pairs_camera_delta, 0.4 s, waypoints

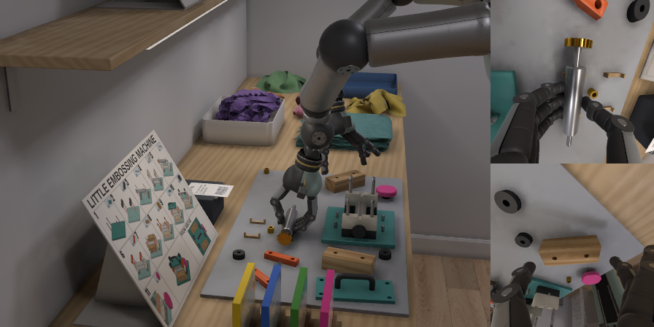R 277 2 1949, 18 98 5, 86 -19 47, 118, tips 0 -69 145, 23 102 129, 0 67 147, -23 103 129. L 109 138 1678, -24 89 38, -95 -29 8, 21, tips 0 21 144, 23 -18 146, 0 -18 146, -23 -18 147. Base. Camera 765, -1 -94 -35

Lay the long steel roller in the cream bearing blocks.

R: position x=+1 y=+0 z=+0 grip=+1 thumb thumb_x=+0 thumb_y=-1 thumb_z=+0 index index_x=+0 index_y=+0 index_z=+0 middle middle_x=+0 middle_y=+0 middle_z=+0 ring ring_x=+0 ring_y=+0 ring_z=+0 | L: position x=+20 y=-78 z=-27 rotation rx=+0.0 ry=-0.1 rz=+0.1 grip=-15 thumb thumb_x=+0 thumb_y=-28 thumb_z=-14 index index_x=+0 index_y=+15 index_z=-6 middle middle_x=+0 middle_y=+16 middle_z=-6 ring ring_x=+0 ring_y=+16 ring_z=-6 | base forward=+0 left=+0 turn_left=+0.0
